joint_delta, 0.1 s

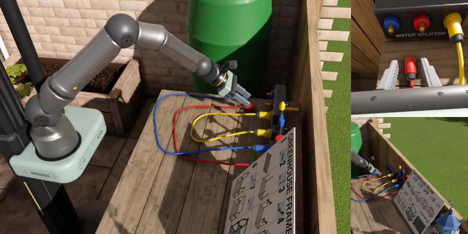R joints -24 47 18 92 -102 34 -64, 672 344 911, 77 4 -64, 6 -100 0, 40. Torso joints 502. Base. Camera 735 -715 1754, -24 71 -66, 96 26 -8

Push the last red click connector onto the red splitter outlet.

R496534490484464497533500 B500500500
